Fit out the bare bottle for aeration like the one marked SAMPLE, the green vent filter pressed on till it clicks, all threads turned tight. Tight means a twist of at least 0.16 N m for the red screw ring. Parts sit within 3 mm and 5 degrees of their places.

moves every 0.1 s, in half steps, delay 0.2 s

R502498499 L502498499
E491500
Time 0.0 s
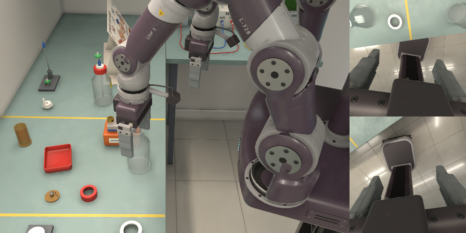C539 R523630463500600500530500595094e570521456 L482638402500600500530500596094e524529381

E469500
E437500
E404500
E377500
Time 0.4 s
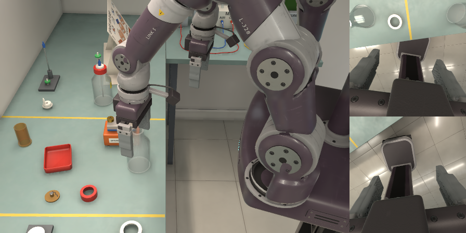C539 R523630463500600500530500595094e570521456 L482638402500600500530500596094e524529381

E362500
E360500
E370500
E392500
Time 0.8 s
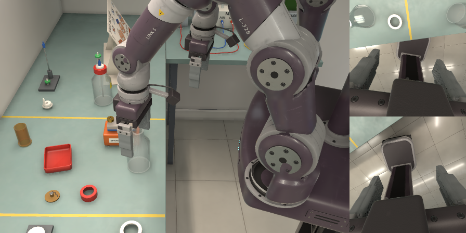C539 R523630463500600500530500595094e570521456 L482638402500600500530500596094e524529381

E425500
hold
hold
hold
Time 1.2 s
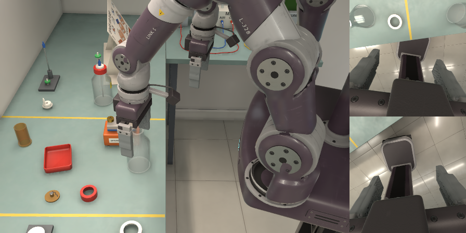C539 R523630463500600500530500595094e570521456 L482638402500600500530500596094e524529381

hold
hold
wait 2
B500499501
B499497505
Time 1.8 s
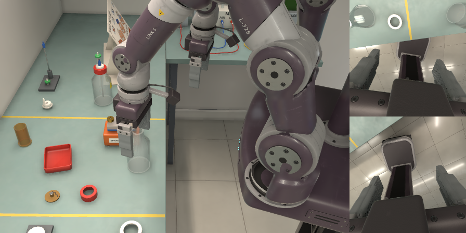C539 R523630463500600500530500595094e570521456 L482638402500600500530500596094e524529381

B498494510
B496490516
B495486522
B494482528
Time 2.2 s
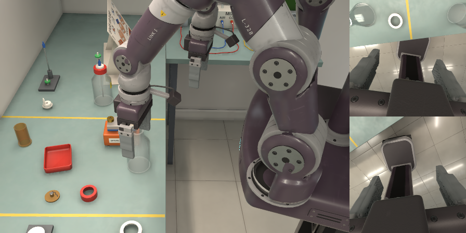C539 R523630463500600500528500596094e570521457 L483639401500600500528500596094e525529381

B493479533
B492476538
R502500501 B491473544
B490470548
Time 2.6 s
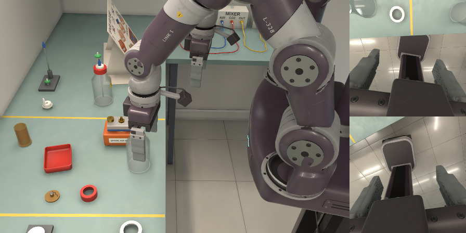C539 R523630464500600500519500598094e570521461 L489638399500600500519500598094e532529382

B489467553
B489464558
B488462561
B487458566
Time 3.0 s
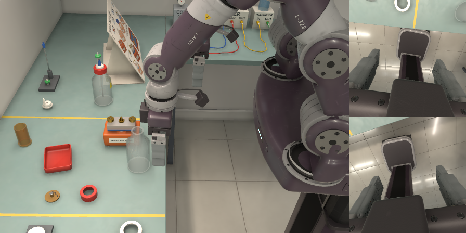C539 R522630466500600500503500600094e569521470 L499638395500600500503500600094e544529386

B487457568
B487454572
B486453575
B486452577
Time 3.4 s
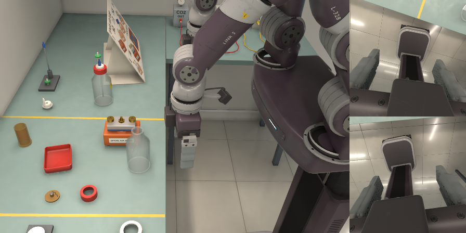C539 R521630468500600500480500598094e565521484 L515638394500600500480500598094e562529396

B486450578
B485448582
B484448583
B485448583
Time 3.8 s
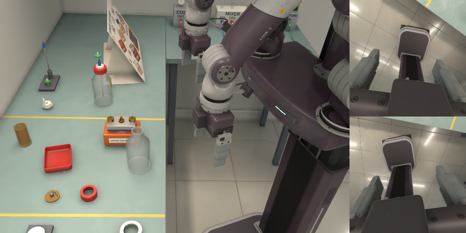C539 R519630470500600500457500590094e558521496 L531638397500600500456500590094e576529410

B485447583
B485447584
B485447584
B485448582
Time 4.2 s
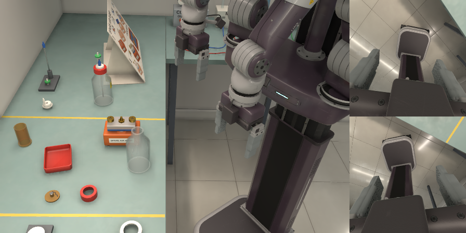C539 R517630471500600500438500578094e550521504 L545638403500600500437500578094e585529424

B485448582
B485450579
B486451578
B486452577
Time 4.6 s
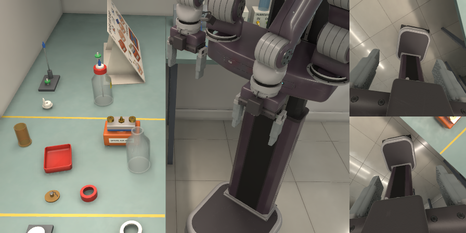C539 R514630472500600499418500557094e535521514 L560638415500600500418500557094e593529448

B486455572
B486456569
B487457568
B488460563
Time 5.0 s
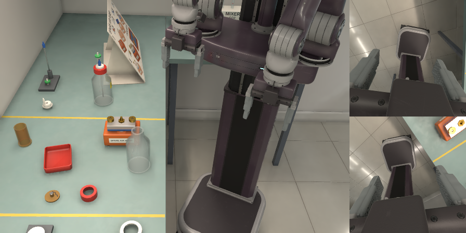C539 R511630472500600500408500540094e525521517 L568638425500600500408500539094e594529462

B489463558
B489465555
B490469550
B491471546
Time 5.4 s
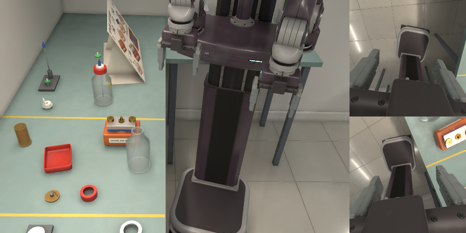C539 R509630472500600500402501521094e514521518 L574638437500600500402500521094e592529479

B492475540
B492478536
B494482531
B495485524
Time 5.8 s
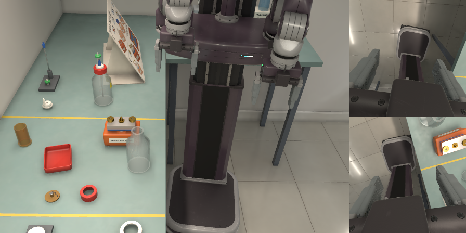C539 R507630471501600500400501508094e505521518 L577638445500600500400500507094e588529490

B496488519
B497492513
B498495508
hold
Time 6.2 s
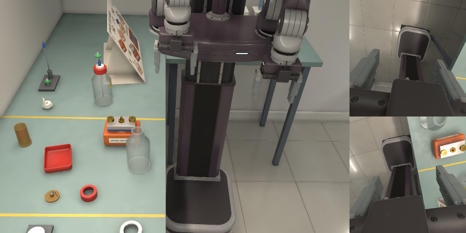C539 R507630471501600500400501500094e501521517 L578638450500600500400500500094e586529496

hold
hold
R489500507500500500462 L495506497495504501500
R470502515 L482514492489508503500
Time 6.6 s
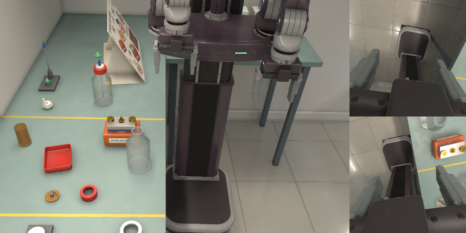C539 R507630471501600500400501500094e500521517 L578638450500600500400500499094e586529497

R445506528 L465526485479516504500
R423510539 L448540477469524505500
R410514545 L432550475461532508500
R407514546 L420556475458536508500
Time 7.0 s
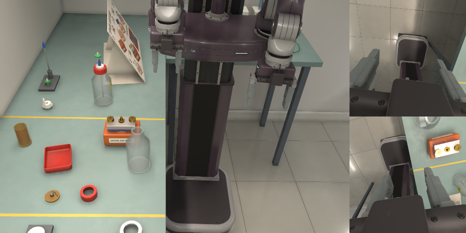C539 R496632475501600500400501500056e497521520 L571645446496599485401498511094e582531495

R407516546 L411558479457538510500
R407518546 L402558486456540512500
R407520546 L395556495459538516500
R406520548 L391552502461538519500
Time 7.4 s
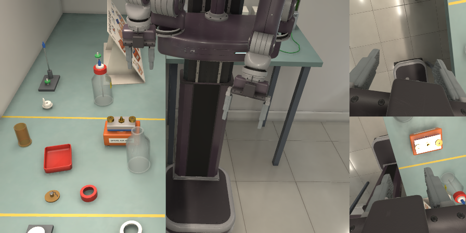C539 R477635484502600499400502500056e493521521 L554656441485591461407500536094e575538490

R405522545 L388546510462538522500
R407524546 L387542516464536528500
R407526546 L389534522462534534500
R408526544 L393526526465532537500
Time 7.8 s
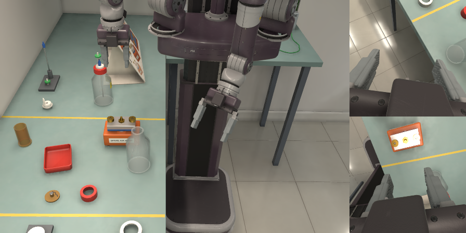C539 R456640493501600499400501500056e483523519 L530668441460573445420502561094e560554483

R408528544 L401524533469528538500
R410530545 L413532540474526534500
R410532545 L436558548485526522500
R410536545502498501500 L456584553495524509500
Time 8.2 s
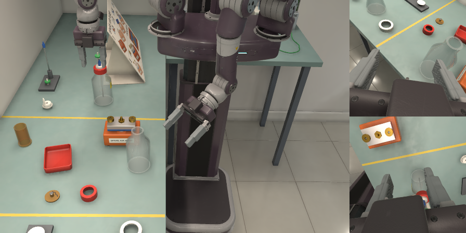C539 R435647502501600499400501500056e468528519 L507675447432545442435501576094e548577482

R411538544 L467586550499520502500
R411542544 L474576542499516502500
R413546543 L483554530501512503500
R415548539 L492534518502508501500
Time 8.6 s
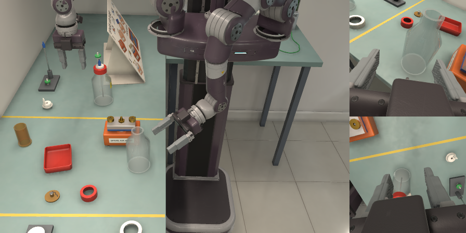C539 R415655511502600499400502499056e452537521 L496692457421538452448500585094e541598484

R418552539 L498516508500504500500
R421556538
R426562536
R430570534
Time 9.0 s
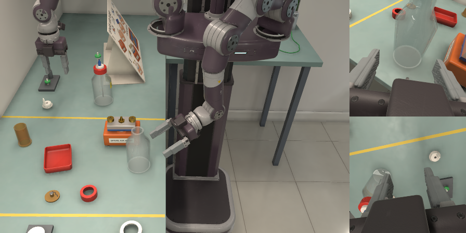C539 R396667520502600500400502499056e437551526 L494698460419537456452500588094e541608485

R438580532
R447584525
R462588518
R474584513
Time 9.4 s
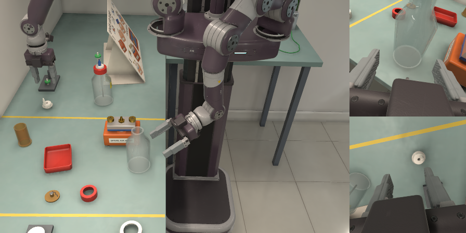C539 R381683526502600500400502499056e425569530 L494698460419538456452500588094e541608485

R486564508
R495542504
R500520500
hold
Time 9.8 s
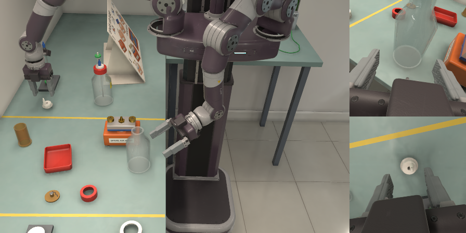C539 R376700529501600500400501499056e420587532 L494698460419538456452500588094e541608485

hold
hold
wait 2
R502496501 L503496502
hold
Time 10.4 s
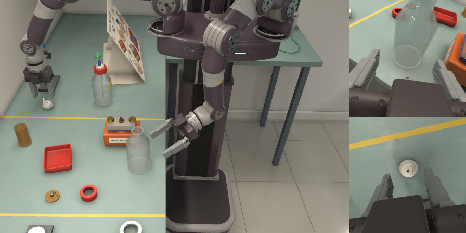C539 R375701529501600500400501499056e420590531 L494698460419537456452500588094e541608485

R504496500
hold
hold
R502498501 L488496498
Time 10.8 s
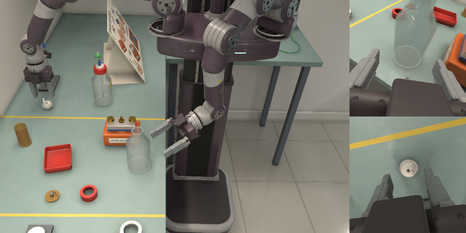C539 R376701529500600500400500499056e420590531 L494698460419537456452500588094e541607485

R501500503 L469492494
R502508508 L453494485
R504518514 L441500478
R503532511 L438506472
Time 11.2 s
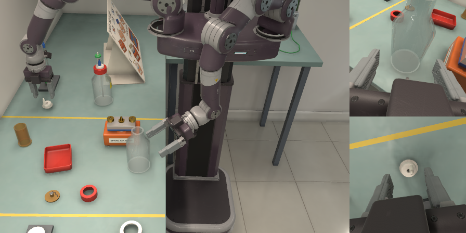C539 R376701529501600500400501499056e420590532 L489697459418537456452500588094e539607486

R501542505 L443510470
R502538501 L456508477
R504528500 L469504482
R504512500 L487500490
